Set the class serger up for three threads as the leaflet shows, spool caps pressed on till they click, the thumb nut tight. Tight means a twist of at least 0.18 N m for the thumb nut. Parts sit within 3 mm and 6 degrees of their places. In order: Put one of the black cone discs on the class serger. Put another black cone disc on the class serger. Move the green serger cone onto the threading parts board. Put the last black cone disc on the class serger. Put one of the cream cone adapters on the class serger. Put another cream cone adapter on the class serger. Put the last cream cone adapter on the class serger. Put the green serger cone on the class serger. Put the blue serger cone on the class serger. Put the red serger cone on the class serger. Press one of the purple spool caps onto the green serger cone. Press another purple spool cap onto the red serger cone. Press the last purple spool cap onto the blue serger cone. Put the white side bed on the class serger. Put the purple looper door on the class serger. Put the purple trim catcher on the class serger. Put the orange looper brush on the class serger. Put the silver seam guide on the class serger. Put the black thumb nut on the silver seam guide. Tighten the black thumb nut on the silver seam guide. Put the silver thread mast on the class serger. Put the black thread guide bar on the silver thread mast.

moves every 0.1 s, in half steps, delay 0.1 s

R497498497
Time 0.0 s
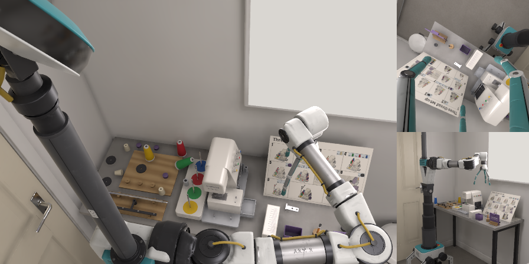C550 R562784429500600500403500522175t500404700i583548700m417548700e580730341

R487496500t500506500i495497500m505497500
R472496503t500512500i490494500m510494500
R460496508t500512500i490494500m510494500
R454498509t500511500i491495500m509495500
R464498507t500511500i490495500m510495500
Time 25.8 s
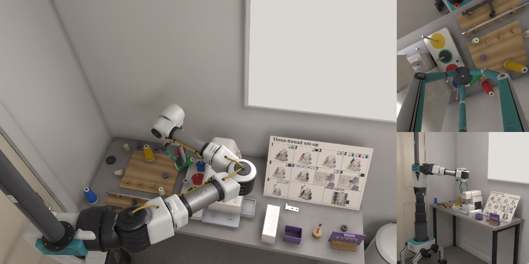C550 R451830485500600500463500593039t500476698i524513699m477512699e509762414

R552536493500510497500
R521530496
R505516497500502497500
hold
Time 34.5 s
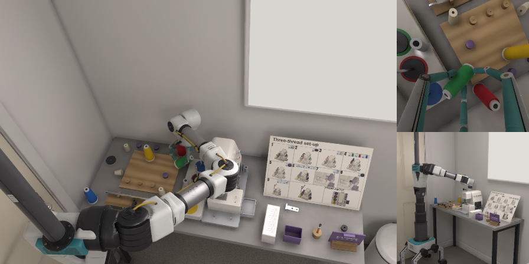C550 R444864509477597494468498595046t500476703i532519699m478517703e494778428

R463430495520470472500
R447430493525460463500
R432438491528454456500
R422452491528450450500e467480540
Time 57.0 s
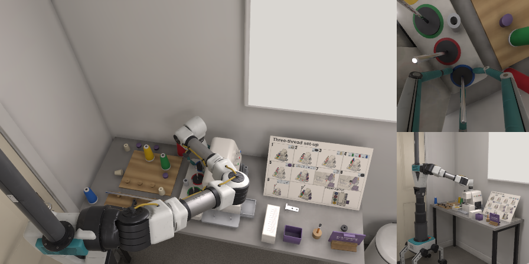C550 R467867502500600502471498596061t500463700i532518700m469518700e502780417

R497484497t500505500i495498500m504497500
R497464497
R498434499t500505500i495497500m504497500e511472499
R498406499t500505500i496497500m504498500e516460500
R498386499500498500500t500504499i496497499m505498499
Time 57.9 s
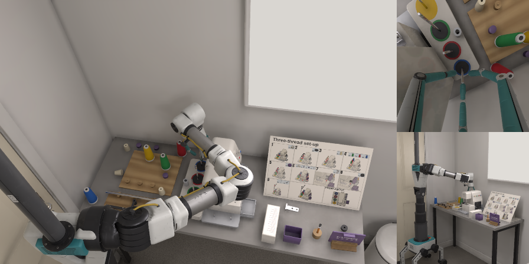C550 R467843502500600502470498595033t500475698i519511698m481511698e505771417

R424444464498478499500
R401492451498474499500i501500500
R389532441498470499500e488520508
R382560433497466500500e485530509
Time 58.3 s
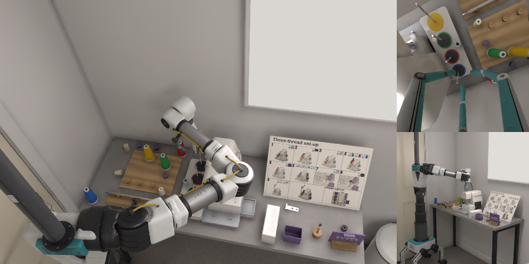C550 R456832497500600502459498591042t500472699i524514699m476514699e505768418

R380574429497464500500
R381578424497464500500
R383578418499464502500
R392578420499468502500
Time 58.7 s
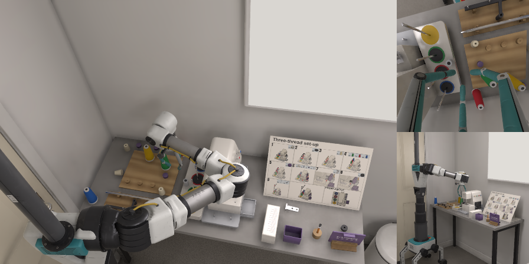C550 R437843486501600501442500581042t500472699i524514699m476514699e501774420

R403578426499472502500
R426576445500480500500
R454568465500486500500
R478550482
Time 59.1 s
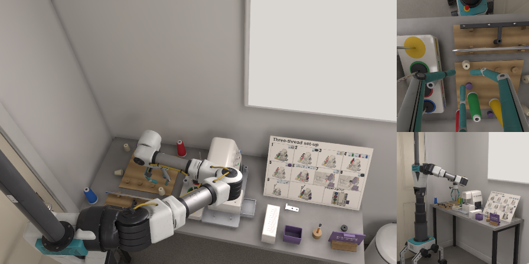C550 R421856474500600500429500570042t500472699i524514699m476514699e496783422

R492526494
hold
hold
hold
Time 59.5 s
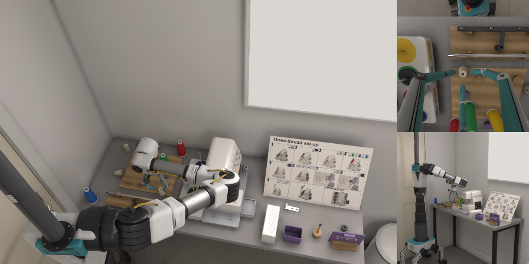C550 R419863472500600500427500568042t500472699i524514699m476514699e495787422

R498498499
hold
R498508499
R497526500500502500500
R497544500
R497550500
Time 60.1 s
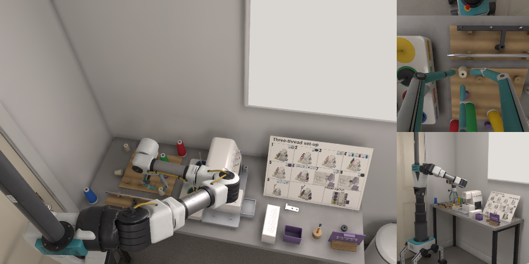C550 R419865472500600501427500568042t500472699i524514699m476514699e495787422

R498542499e498510496
R498524499500500500500
R498510499
hold
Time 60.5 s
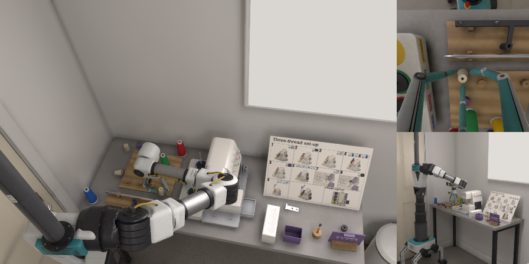C550 R419872472500600500427500569042t500472699i524514699m476514699e494790421

hold
hold
Rt500505500i496498500m504498500
hold
Rt500505500i496498500m504498500
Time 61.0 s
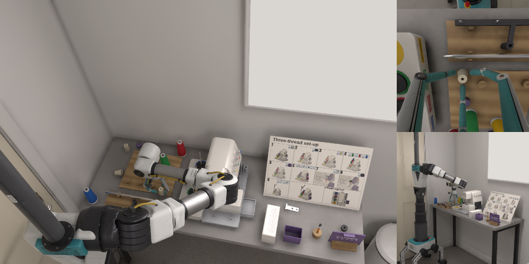C550 R419872473500600500427500569037t500475699i522513699m478513699e493790421

Rt500505500i496498500m504498500
Rt500505500i496498500m504498500
Rt500505500i496498500m504498500
Rt500505500i496498500m504498500
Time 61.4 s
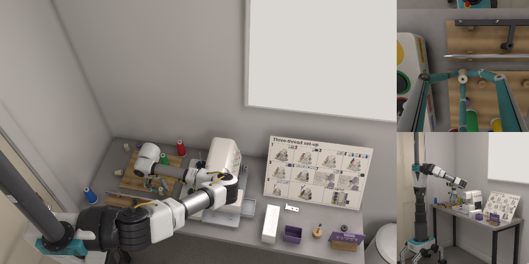C550 R419872473500600500427500569026t500482699i517510699m483510699e493790421

Rt500505500i496497500m504498500
Rt500499500i501500500m500500501
Rt500505498i494496498m506496498
Rt500511496i487492495m513492495
Rt500515495i482489493m517490493
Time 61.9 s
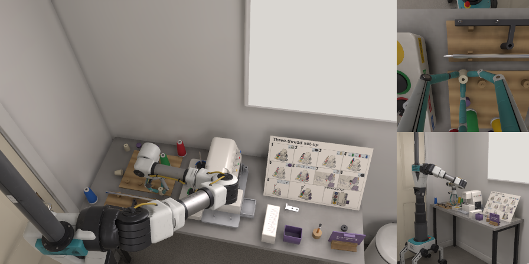C550 R419872473500600500427500569022t500484700i516510700m485509700e493790421

hold
hold
R500484500
R506470502
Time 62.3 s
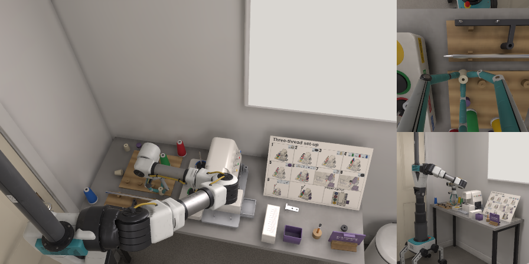C550 R419872473500600500427500569019t500485699i514509699m486509699e493790421

R524450512
R545438524500504500500
R569420538500516500500
R585404548500530500500
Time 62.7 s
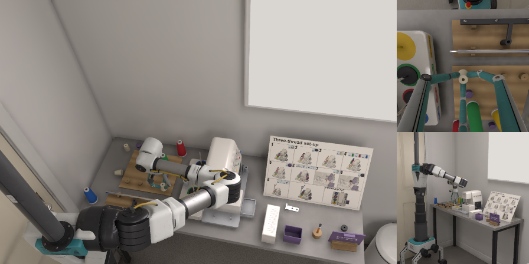C550 R423865475500600500428500570019t500485699i514509699m486509699e496786421

R592390554500542500500
R594382556500550500500
R593378557500552500500
R593380557500552500500
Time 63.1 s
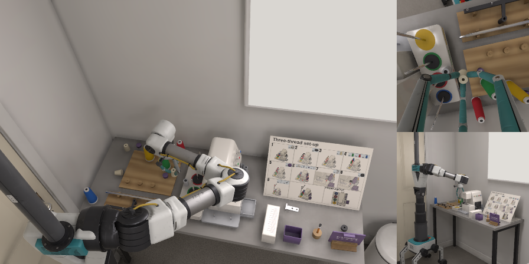C550 R439847484500600500446500584019t500485699i514509699m486509699e502777418

R599390562501544498500
R606408566501536498500i484488493m515489493e514452499
R606438566
R597468558
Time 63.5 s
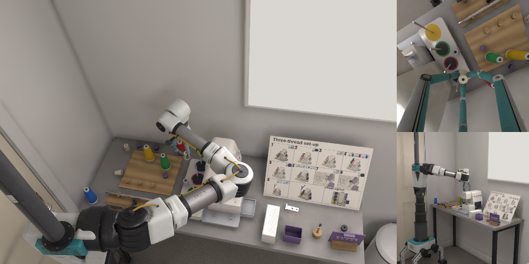C550 R456830495500600501469499595019t500485699i514509699m486508699e505769418

R570500541500504500500
R541520523
R516522508
hold
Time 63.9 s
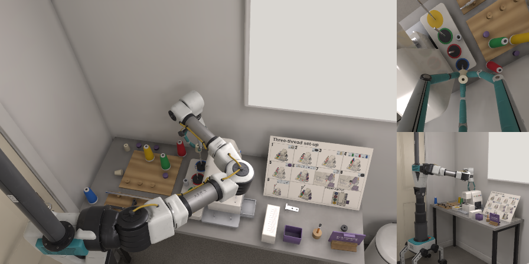C550 R467830502499600500472500596019t500485699i514509699m486508699e505766418

hold
R497498497501500498500
hold
hold
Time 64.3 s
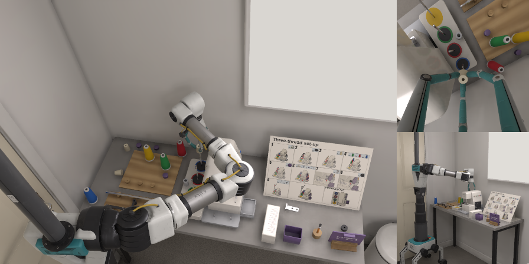C550 R467832502500600501472499596019t500485699i514509699m486508699e505767418

R498500499
R498504499
R498508499
R497510497
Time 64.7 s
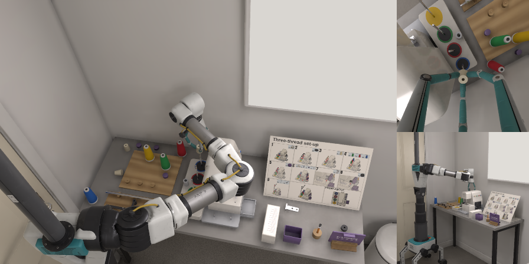C550 R468832502500600501472499596019t500485699i514509699m486508699e505767418

R497512497
R498512496
R498510496
hold
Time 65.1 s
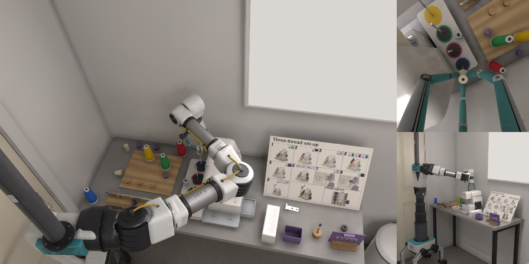C550 R467835502500600501472499596019t500485699i514509699m486508699e505768418

hold
R498498499
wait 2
R497522497
R497548497
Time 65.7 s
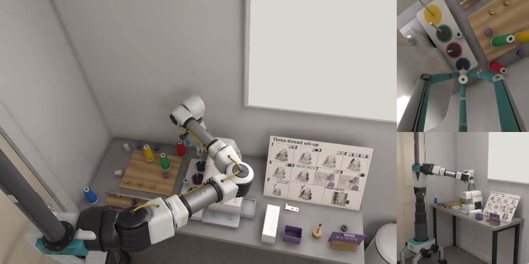C550 R468835502500600501472499596019t500485699i514509699m486508699e505768418

R497584497
R498604499
R498606499t500513496i485488494m514489494
R497596497e490530500
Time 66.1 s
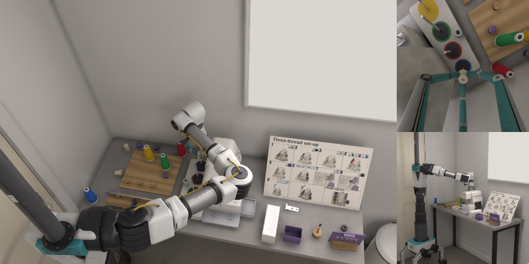C550 R468847502500600500472500596019t500485699i514509699m486508699e504773417

R497572497
R498550496
R500528497
hold
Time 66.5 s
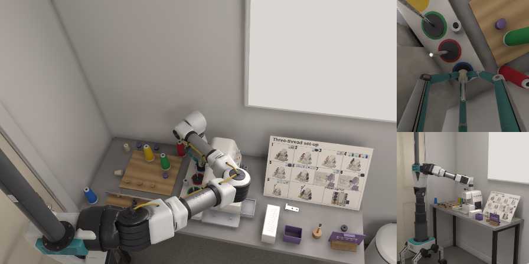C550 R468861502500600500472500596019t500485699i514508699m486508699e503777417

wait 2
R497496497t500510497i488491496m511491496
Rt500503499i496497499m504497499
Rt500499500i501500500m499500500
R498496499t500499500i501501500m499501500
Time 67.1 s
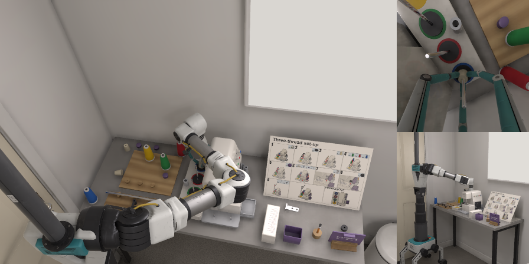C550 R468862502500600501472499596020t500484699i515509699m486508699e503778417

Rt500498500i502501500m499501500
R498496499t500498500i502501500m498501500
Rt500494500i505502500m495502500
Rt500494500m495503500
Ri503502500
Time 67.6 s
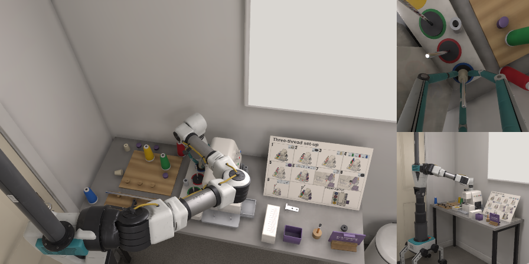C550 R468862502500600501472499596031t500478699i520511700m481511699e503778417

Rt500498500m498501500
R497486497t500496500i503502500m497502500
R497466497
R498438499
